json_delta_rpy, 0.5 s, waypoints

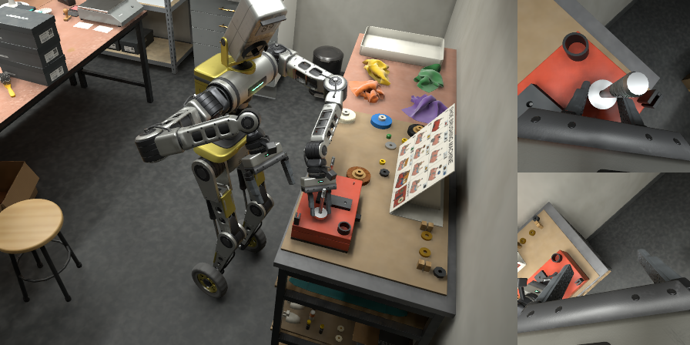R 441 -399 353, 55 -15 -82, -26 -97 0, 110. L 504 -184 115, 41 -40 -82, -69 -72 1, 46. Base. Camera 876 -1186 1232, -39 63 -67, 83 56 3

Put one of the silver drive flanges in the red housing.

{"right": {"position": {"x": 1.1, "y": 1.1, "z": -0.1}, "rotation": {"roll": -0.1, "pitch": 0.1, "yaw": 0.0}}, "left": {"position": {"x": 0.4, "y": 0.9, "z": -12.3}, "rotation": {"roll": 0.1, "pitch": 0.0, "yaw": 0.1}, "grip": 0.56}}
